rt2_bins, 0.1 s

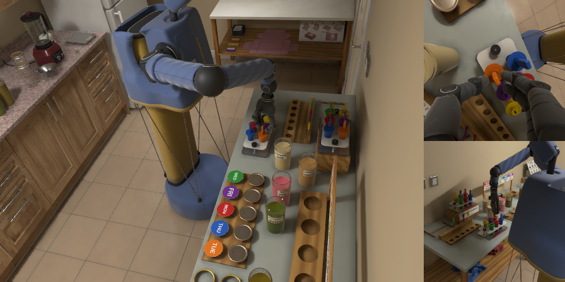R 585 -90 157, -10 -2 -99, -94 33 9, 26, tips 0 -23 176, 15 22 178, -15 29 178. Base. Camera 1188 -1380 1397, -44 59 -68, 86 50 -11

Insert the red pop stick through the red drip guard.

0 128 128 130 128 128 128 213 128 128 128 128 127 128 128 126 128 128 128 128
